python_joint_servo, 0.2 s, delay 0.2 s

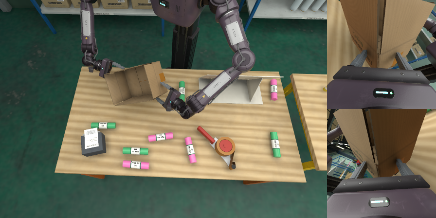R joints 66 50 -118 71 13 71 -75, 467 -152 180, -14 97 -18, 67 -4 -75, 87. L joints 62 50 -98 75 -29 69 -104, 452 120 206, -23 -96 -16, -67 3 74, 85. Torso joints 845. Base. Camera 898 418 1153, -35 -21 -91, -51 86 -1
right.servo_j([1.160, 0.875, -2.053, 1.237, 0.227, 1.232, -1.302])
right.gripper.move(0.087)
left.servo_j([1.082, 0.881, -1.710, 1.316, -0.502, 1.197, -1.806])
left.gripper.move(0.085)
torso.move(0.845)
base.move(0.000, 0.000, 0.000)

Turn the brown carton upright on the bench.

right.servo_j([1.301, 0.829, -2.308, 1.292, 0.380, 1.057, -1.592])
right.gripper.move(0.085)
left.servo_j([1.141, 0.904, -1.844, 1.399, -0.383, 1.016, -2.116])
left.gripper.move(0.084)
